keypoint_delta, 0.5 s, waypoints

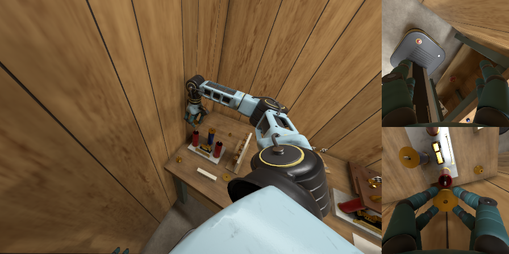R 20 481 522, 0 100 0, -75 0 -66, 22, tips 19 -19 131, 19 20 130, -19 20 131, -19 -20 131. L -254 665 -57, 21 92 33, 4 -35 94, 112, tips 19 66 131, 19 -66 131, -19 -66 131, -19 66 131. Base. Head -42 45. Camera 1458, 0 71 71, 100 0 0

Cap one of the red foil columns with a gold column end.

R496506504489500490511500510t500509497i500485495m500485495r500515495 L500500499501499501500500502 B501500501
